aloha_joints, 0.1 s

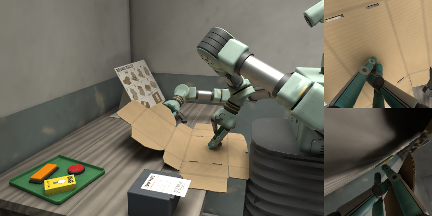R joints 61 45 -57 71 -76 71 69, 622 -188 860, 25 86 -44, -26 50 83, 29, tips 0 33 130, 13 12 155, -15 8 155. L joints 119 -14 -115 116 -118 83 116, 373 -83 848, 41 12 -90, 88 19 43, 25, tips 0 -34 130, 10 -7 155, -14 -5 155. Torso joints 250. Base. Camera 260 904 1286, 29 -91 -29, -95 -31 0
[2.069, -0.246, -2.004, 2.019, -2.053, 1.453, 2.024, 0.17, 0.000, -0.034, 0.130, 0.010, -0.007, 0.155, -0.014, -0.005, 0.155, 1.068, 0.783, -0.993, 1.243, -1.324, 1.246, 1.208, 0.21, 0.000, 0.033, 0.130, 0.013, 0.012, 0.155, -0.015, 0.008, 0.155, 0.250, 0.000, 0.000, 0.000]

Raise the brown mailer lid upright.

[2.050, -0.251, -2.029, 2.018, -2.080, 1.441, 2.042, 0.21, 0.000, -0.033, 0.129, 0.013, -0.019, 0.156, -0.013, -0.012, 0.155, 1.095, 0.799, -0.976, 1.286, -1.312, 1.292, 1.111, 0.22, 0.000, 0.035, 0.129, 0.013, 0.012, 0.155, -0.015, 0.008, 0.155, 0.250, 0.000, 0.000, 0.000]
